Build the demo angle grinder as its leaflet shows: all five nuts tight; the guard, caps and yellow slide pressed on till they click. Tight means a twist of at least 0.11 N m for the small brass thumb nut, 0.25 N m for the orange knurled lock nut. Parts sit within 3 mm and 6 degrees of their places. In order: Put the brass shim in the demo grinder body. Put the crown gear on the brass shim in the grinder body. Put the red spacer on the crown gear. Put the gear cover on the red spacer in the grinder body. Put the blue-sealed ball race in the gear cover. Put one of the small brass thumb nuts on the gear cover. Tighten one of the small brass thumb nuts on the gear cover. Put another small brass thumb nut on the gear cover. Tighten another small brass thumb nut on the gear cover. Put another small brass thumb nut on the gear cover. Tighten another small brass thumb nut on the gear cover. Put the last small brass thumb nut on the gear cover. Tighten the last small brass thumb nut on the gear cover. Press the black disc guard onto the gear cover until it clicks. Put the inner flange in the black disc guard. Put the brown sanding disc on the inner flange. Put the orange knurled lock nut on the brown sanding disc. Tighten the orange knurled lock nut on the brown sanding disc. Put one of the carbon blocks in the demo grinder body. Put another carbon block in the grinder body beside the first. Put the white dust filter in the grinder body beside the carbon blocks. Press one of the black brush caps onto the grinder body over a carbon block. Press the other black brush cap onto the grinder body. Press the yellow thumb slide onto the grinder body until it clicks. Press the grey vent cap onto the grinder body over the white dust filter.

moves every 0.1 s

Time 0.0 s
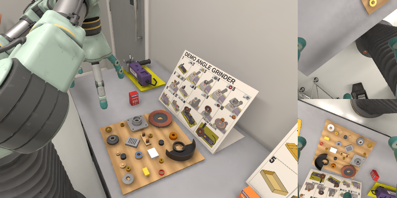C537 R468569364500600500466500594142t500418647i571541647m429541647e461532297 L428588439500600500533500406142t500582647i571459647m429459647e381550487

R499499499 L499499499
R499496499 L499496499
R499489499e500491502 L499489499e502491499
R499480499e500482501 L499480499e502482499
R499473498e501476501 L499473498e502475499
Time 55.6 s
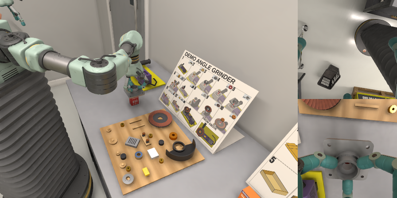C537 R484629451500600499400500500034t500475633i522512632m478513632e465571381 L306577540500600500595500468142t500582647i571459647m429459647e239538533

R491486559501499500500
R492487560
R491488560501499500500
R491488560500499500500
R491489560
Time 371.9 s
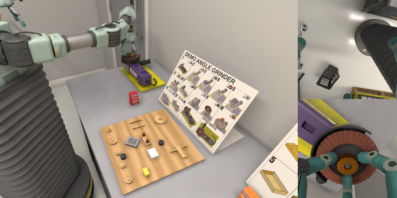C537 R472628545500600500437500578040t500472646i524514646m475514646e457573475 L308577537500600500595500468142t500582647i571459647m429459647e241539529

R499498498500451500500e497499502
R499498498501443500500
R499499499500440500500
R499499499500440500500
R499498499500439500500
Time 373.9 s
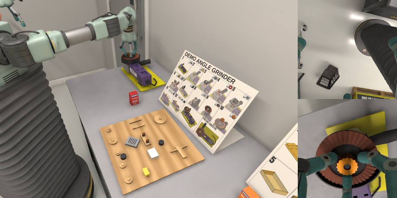C537 R472628545500600500598500480040t500472646i525514646m475514646e457563475 L308577537500600500595500468142t500582647i571459647m429459647e241539529

R499498498500443500500
R500498498500461500500
R499499499
R499499499500496500500
hold
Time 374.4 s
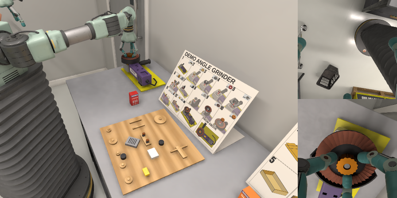C537 R472628545500600500594500533040t500472646i525514646m475514646e457562475 L308577537500600500595500468142t500582647i571459647m429459647e241539529

R499499498500500500500
Rt500504500i497499500m503499500
Rt500505500i496498500m504498500
Rt500505500
Rt500505500i496498500m504498500
R499498498500504500500t500499500i496498500m499500500
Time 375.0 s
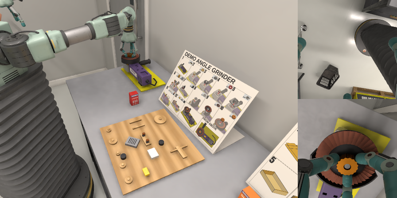C537 R472628544500600500594500533033t500476647i521512646m478513647e457562475 L308577537500600500595500468142t500582647i571459647m429459647e241539529

R499499498500523500500t500501500i499500500m501499500e498508502
R499499498500544500500t500506497i494496497m507495497
R500499498500557500500t500511496i489494495m512493495
R500499498500561500500t500508497i489495495m510494496
R499498498500562499500t500509497i487496495m510494496
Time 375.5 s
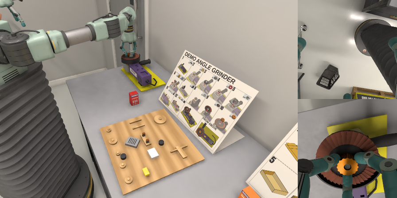C537 R472628545500600500595500469030t500478646i521510646m480512646e457564475 L308577537500600500595500468142t500582647i571459647m429459647e241538529

R499498498500563499500t500510496i486495494m512493495
R499498498500563499500t500511496i485495493m513492494
R499498498501563500500t500512495i483494492m514491493
R499498498501563500500m515491493
R499498498500563500500i483493492
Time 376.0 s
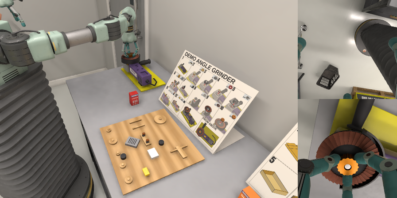C537 R472628545500600500523500403029t500478646i521510646m480512646e458566475 L308577537500600500595500468142t500582647i571459647m429459647e241538529

R499498498500562500500
R499498498500562500500
R499498498500563500500
R499498498500563500500
R498498498500563499500i482494492
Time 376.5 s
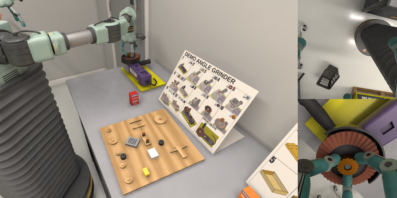C537 R472628545500600500430500429029t500478646i521510646m480512646e458568475 L308577537500600500595500468142t500582647i571459647m429459647e241538529

R498497498500562499500
R498497498500562500500
R498497499500563500500
R498497499500563500500e494510506
R498497499500563500500
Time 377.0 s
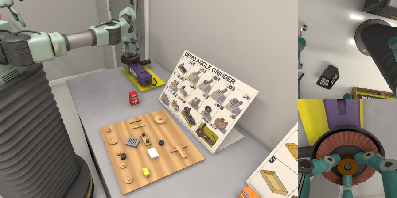C537 R472628544500600500403500523029t500478646i520510646m480512646e458571475 L308577537500600500595500468142t500582647i571459647m429459647e241538529

R498497499500562500500
R498497499500559500500t500509496i487496494m512494494
R498497499500540500500t500503499i495498499m504498499
Rt500499500i501500500m499500500
Rt500498500i502501500m498501500
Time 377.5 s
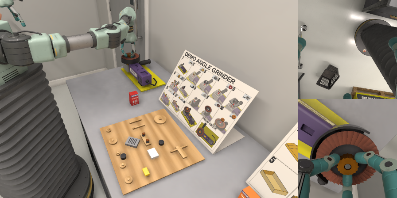C537 R472628544500600500444500583031t500477647i522510647m479512647e457574475 L308577537500600500595500468142t500582647i571459647m429459647e241538529

R499498499t500497500i502502500m497501500
Rt500497500i502503500m497502500
Ri502502500m498501500
Rt500498500i501501500
Ri500501500
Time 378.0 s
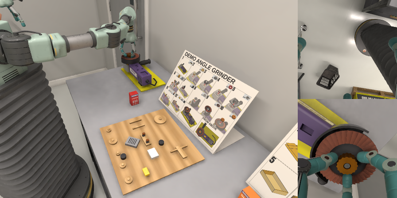C537 R472628545500600500444500583039t500473647i525513647m476514647e457574475 L308577537500600500595500468142t500582647i571459647m429459647e241538529

R499499498500493500500t500499500i500501500
R499499498500483500500
R499498498500466500500
R499498499501451500500
R499498499501442500500
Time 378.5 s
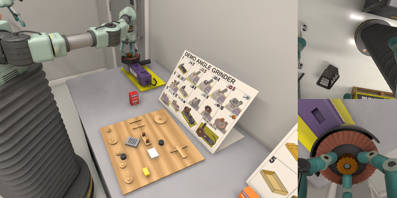C537 R472628545500600500412500548040t500472647i524514647m476514647e457572475 L308577537500600500595500468142t500582647i571459647m429459647e241538529

R499498499500440500500m499501500
R499499498500440500500
R499498499500440500500
R499498498500440500500
R499498498500439500500
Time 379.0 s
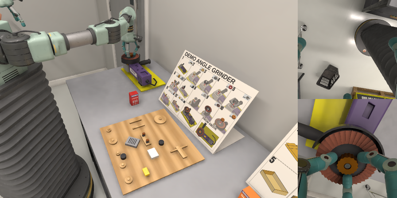C537 R472628544500600500411500454041t500472647i525514647m475515647e457569475 L308577537500600500595500468142t500582647i571459647m429459647e241538529

R499498498500439500500
R499499498500439500500
R499499499500440500500
R499498499501440500500
R499498499500440500500
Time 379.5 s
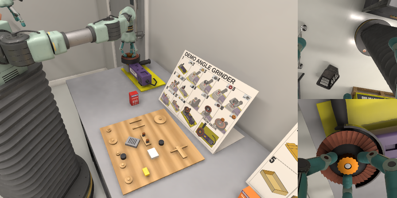C537 R472628545500600500489500401041t500472647i525514647m475515647e458566475 L308577537500600500595500468142t500582647i571459647m429459647e241538529

R499499498500439500500
R499498498500439500500
R499498498500440501500e497502503
R500498498500440500500
R499499498500440500500
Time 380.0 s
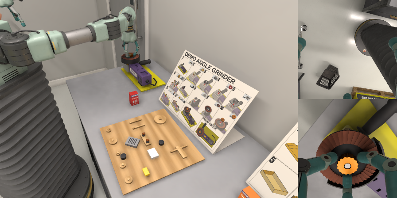C537 R472628544500600500577500436041t500472647i525514647m475515647e458565475 L308577537500600500595500468142t500582647i571459647m429459647e241538529

R499499499500439500500
R499499499500439500500
R499499499500439500500
R499498498500443500500
R499498498500462500500
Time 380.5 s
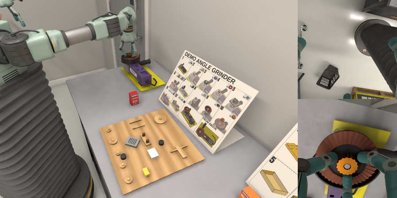C537 R472628545500600500597500526041t500472647i525514647m475515647e458563475 L308577537500600500595500468142t500582647i571459647m429459647e241538529

R499498498500482500500
hold
hold
hold
Rt500505500i495498500m504497500
hold
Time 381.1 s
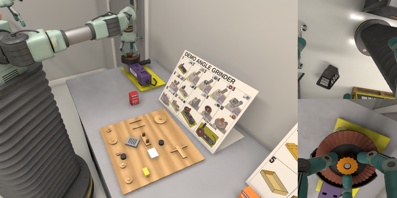C537 R472628544500600500594500534036t500474647i523513647m477513647e458563475 L308577537500600500595500468142t500582647i571459647m429459647e241538529

Rt500505500i495498500m504498500
Ri499499500m504498500
R499499498500512500500t500500499m502499500
R499499498500532500500t500511495i486492493m513493494
R499499499500550500500t500519491i476486486m522487487
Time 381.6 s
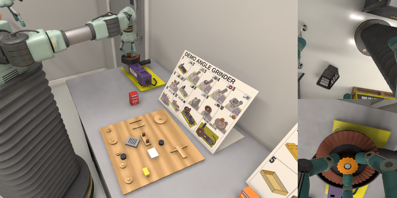C537 R472628544500600500600500509030t500478646i521511647m480512646e458563475 L308577537500600500595500468142t500582647i571459647m429459647e241538529

R499499499500558500500t500520491i473486485m523485486
R499498499500560500500
R499498498500560500500
R499498498500560499500
R499498498500560499500
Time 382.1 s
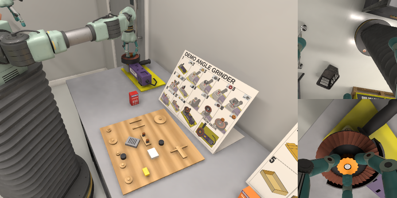C537 R472628545500600500564500423029t500478646i520511646m480511646e457564475 L308577537500600500595500468142t500582647i571459647m429459647e241538529

R499498498500560500500
R499498498501560500500
R499498498500560500500
R499498498500560500500
R499498498500560500500
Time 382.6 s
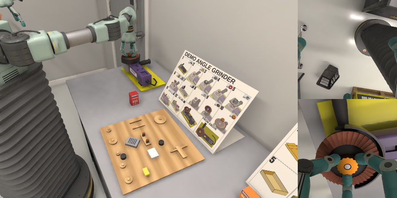C537 R472628545500600500473500404029t500478646i520511646m480511646e458566475 L308577537500600500595500468142t500582647i571459647m429459647e241538529

R499497498500560499500e497509504 Le502502501
R499497498500560500500
R498498498500560500500
R498497499500560500500i475487485
R498497499500559500500
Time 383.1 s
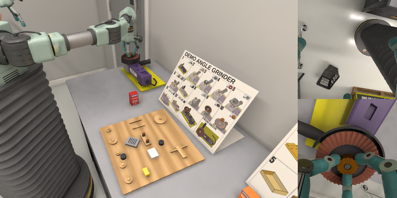C537 R472628544500600500405500468029t500478646i520511646m480511646e458570475 L308577537500600500595500468142t500582647i571459647m429459647e241539529

R498497499500559500500
R499497499500560500500
R499497499500560500500
R499497499500560500500i474488485
R498497499500558499500t500520490i472487484m523485485
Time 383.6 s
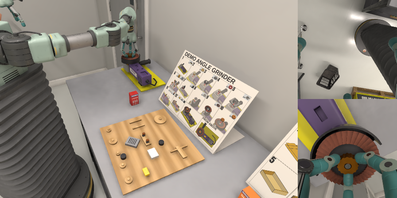C537 R472628545500600500420500560029t500478646i521510646m482513646e457572475 L308577537500600500595500468142t500582647i571459647m429459647e241539529

R498497498500554499500t500523489i468486481m525482483
R498497498500551500500t500525487i465485477m526479480
R497497498501549500500t500526485i462486475m526477479
R499497499501540500500t500526486i463490477m525473479
R499497499501523500500i463495478m522470479
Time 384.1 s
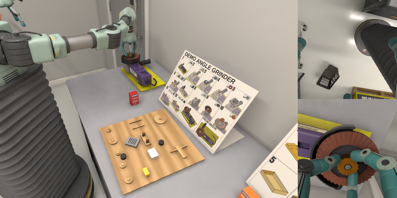C537 R472628544500600500478500597028t500479646i522502645m488519645e457574475 L308577537500600500595500468142t500582647i571459647m429459647e241539529

Ri461498478m520466479
R499496500500502500500t501525486i461500478m518465478
Rt501525486i461501478m518464478
Rt501525486i460502478m518463477
Rt501526486i460502478m518462477
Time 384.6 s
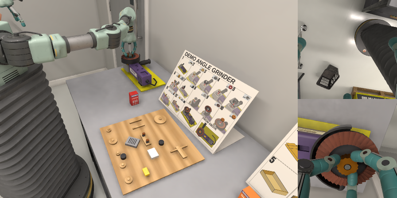C537 R472628544500600499484501599027t500479646i521503645m487518645e457574475 L308577537500600500595500468142t500582647i571459647m429459647e241539529

Rt501514494i477498490m513479490
Rt500501500i501499500m501501500
R500497499t500499500i502499500m500501500
Rt500498500i502501500m498502500
Rt500497499i502502499m497501499
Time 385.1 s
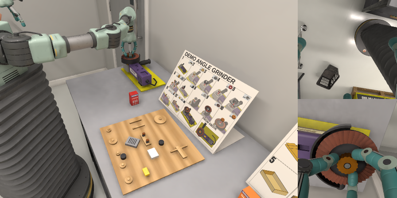C537 R472628545500600500485500599033t500475647i525503646m486520645e457574475 L308577537500600500595500468142t500582647i571459647m429459647e241539529

Rt500494499i505507500m492501500
Rt500493500i504510501m490498501
Rt500496500i502509501m491497501
Rt500499501i500506501m494496501
Ri499503500
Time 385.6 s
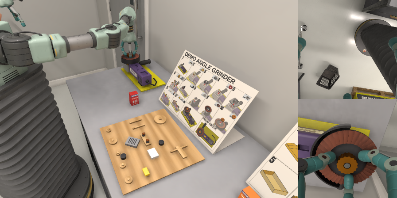C537 R472628545500600500485500599045t500469646i527514647m475517646e457574475 L308577537500600500595500468142t500582647i571459647m429459647e241539529

R499492496500499500500t500507500i492498500m505494500
R500480491500497500500t500505500i496499500m502497500
R502474479500492500500t500508497i489495496m509494496
R505477461500486500500t500503500i497499500m502499500
R508486447500481500500t500504501i497498501m502499501
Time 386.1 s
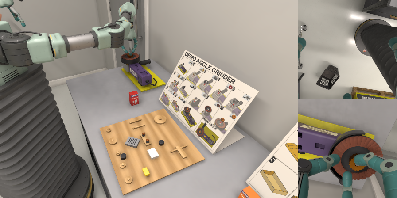C537 R473620535500600500473500596029t500477646i519511645m480512645e463571468 L308577537500600500595500468142t500582647i571459647m429459647e241539529

R510491441500479500500i499499502m500500502
R509494440500479501500t500504501i497498501m503498501
R509496440500479501500t500503499i497498499m502499499
R508497441499479501500t500512494i485492492m514492493
R508498441499479500500t500501500i499500500m502499500
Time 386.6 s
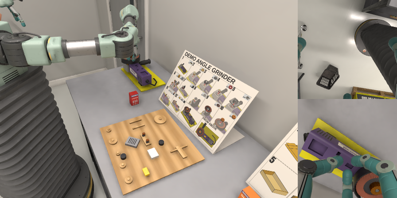C537 R478618510500600501445500583017t500484645i514508645m484509645e475570440 L308577537500600500595500468142t500582647i571459647m429459647e241539529

R508498441499479500500
R508499441500480500500t500494503
R509500441500480501500
R508501441500479501500t500499500
R508502441499479500500i501500500
